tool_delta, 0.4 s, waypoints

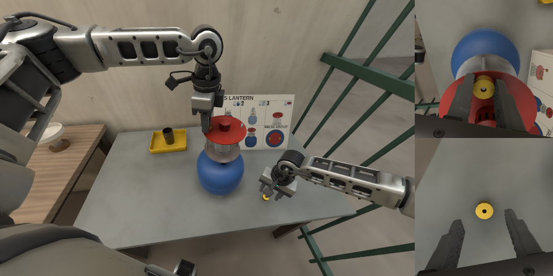R 249 550 238, 0 100 0, -82 1 57, 51. L -2 272 329, 0 100 1, 22 -1 98, 25. Base. Head 17 45. Camera 610, 0 71 71, 100 0 0

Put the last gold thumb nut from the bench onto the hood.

L500499500501499600490 B500500500 E499500
